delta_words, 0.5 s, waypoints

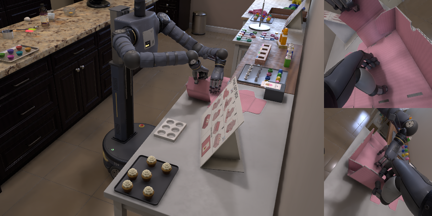R 236 844 1680, 11 99 -8, 52 1 85, 0, tips 18 37 105, 20 52 105, 6 45 62, -10 43 56, -22 42 51. L 349 947 1821, 1 100 -1, 34 1 94, 63, tips 15 -8 124, 21 -85 125, 4 -86 125, -12 -86 122, -28 -88 109. Base. Camera 964, 1 52 86, 100 -3 0

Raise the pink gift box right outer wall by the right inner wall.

R right 36 down 3 away 60 tipnear 16 tipleft 10 open 1t500507497i500496499m500500501r500500500l500500500 L left 1 down 15 away 3 tipleft 1 close 1t506498500i499500500m500498501r500500500l500500500 B500500500
